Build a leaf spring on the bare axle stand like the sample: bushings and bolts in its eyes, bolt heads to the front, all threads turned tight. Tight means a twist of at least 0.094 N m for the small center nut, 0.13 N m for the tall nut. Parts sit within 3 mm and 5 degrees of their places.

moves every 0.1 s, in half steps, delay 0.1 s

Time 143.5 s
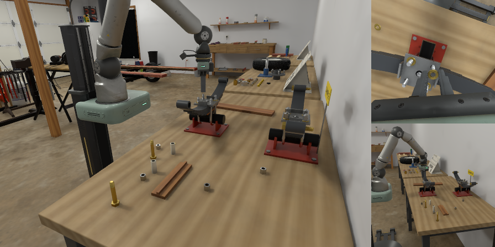C522 R517560498500600500507500600021e445447492

R500522500
R500530500
R500532500
R500530500
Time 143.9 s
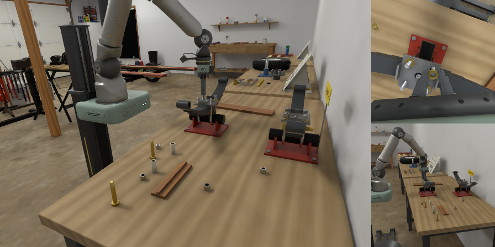C522 R517565498499600500508500600021e448449491

R500526500
R500516500
hold
hold
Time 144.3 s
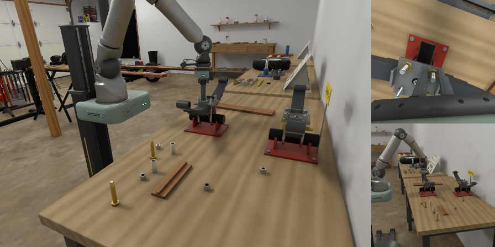C522 R517570498500600500507500600021e450451490

R500502500500500500510
R500502500500500500509
hold
hold
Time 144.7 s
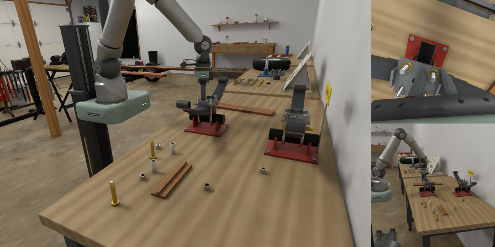C522 R517570498500600500507500600030e450451490

R500488500
R500466500
R495444495500498498500
R488432486500496498500
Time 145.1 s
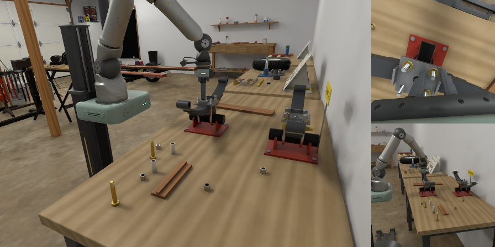C522 R517565498500600500507500600030e446448492

R473444466503490494500
R452478440503484490500
R433506419504478488500
R425518410502474486500
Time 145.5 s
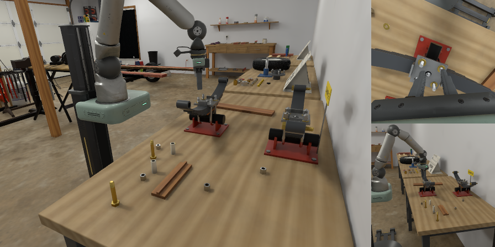C522 R511556490504600501500499600030e436443494

R421522405502474486500e440490481
R420522403500474486500
R425528408500476486503
R433538421500478486500
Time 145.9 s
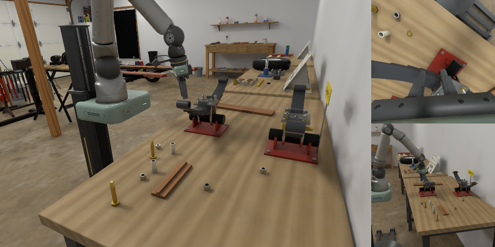C522 R492561467516599505478498598031e420441488

R452554442500484490500
R475572468499492496500
R490580484500496500500
R498578486
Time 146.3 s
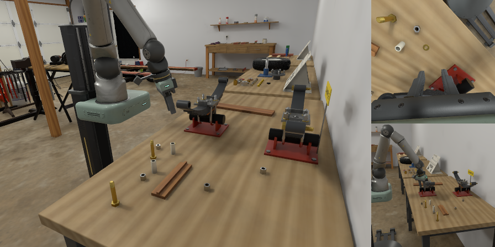C522 R483574457521597508469500595033e420448474

R499568482
R499562480498500500500
R499554482
R500546490
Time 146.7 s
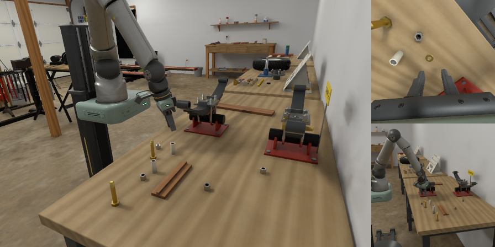C522 R483589453521597508468500595033e426456463

R499530496
R500512498
hold
hold
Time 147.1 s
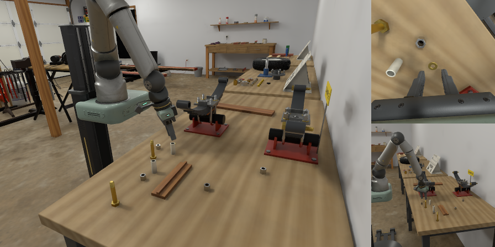C522 R483594452522597507468500595033e429458460

R504516503
R506532503
R508534503
R506526503
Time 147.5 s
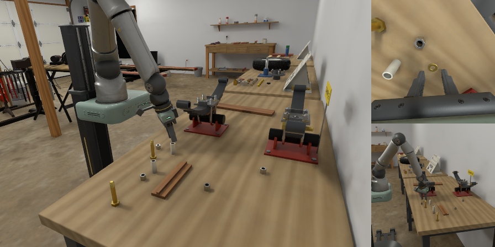C522 R483598452521597507468500595033e431460459

R502516502
hold
hold
R500500498500500502467
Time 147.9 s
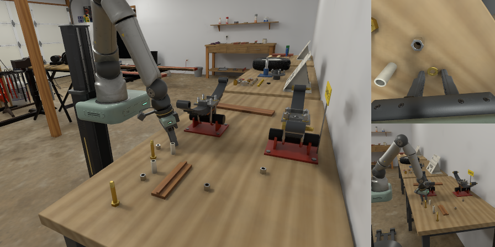C522 R484602452521597507468500595033e434462457

hold
R500500500
hold
hold
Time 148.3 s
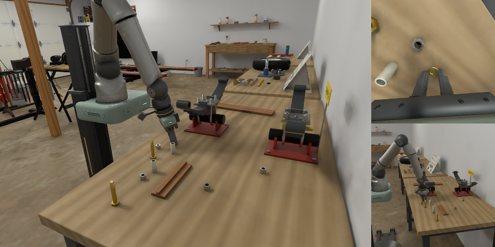C522 R484602452521598507468500595021e435462458

hold
R501480508
R501456520
R501440533
R504430539
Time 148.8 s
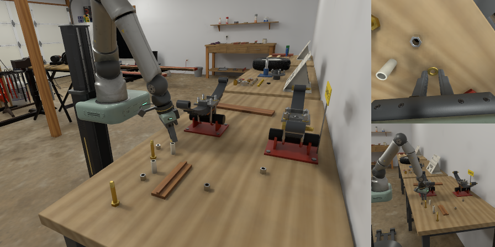C522 R484595455521598507468500595021e431456464

R504408527
R502388510
R511388506
R528400512502500498500
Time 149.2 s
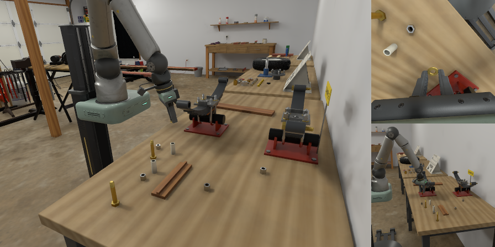C522 R485577460521598506468500595021e422447475

R563430528
R592458544500502500500
R613474553
R617478558
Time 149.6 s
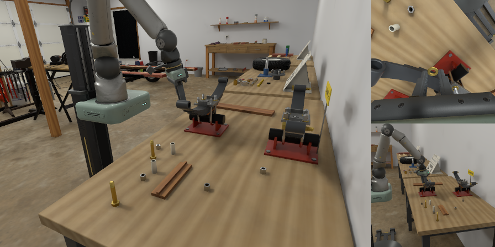C522 R497561466521598507469500595021e422443485

R611482553
R596488547500502498500
R564504532
R534518515
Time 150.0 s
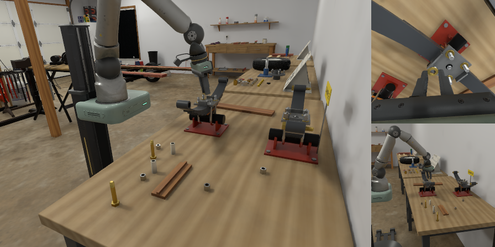C522 R523557478521598507470500595021e439448484

R513516506
hold
R498500500
hold
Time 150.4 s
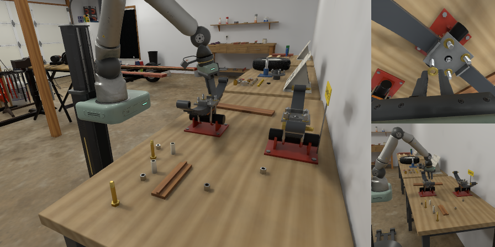C522 R526560480521597507470500595021e441449483

hold
hold
R498510498
R498522498
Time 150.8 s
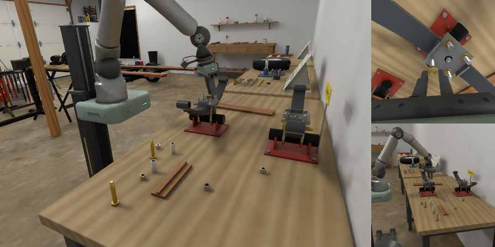C522 R525560480522597507470500595021e441449483

R500530498
R500532500
R500530500
R500524500e511512483
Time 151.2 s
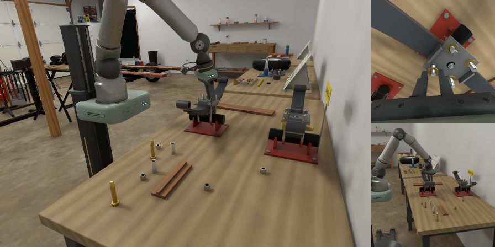C522 R525567479521597507470500595021e444451481

R500514500e506508487
R500506500e503504496
Re502502500
hold
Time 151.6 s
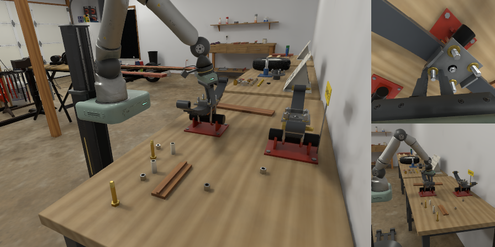C522 R525569479522597507470500595021e445452479

R500502500502500500510
R500502500500500500509
hold
R500500502
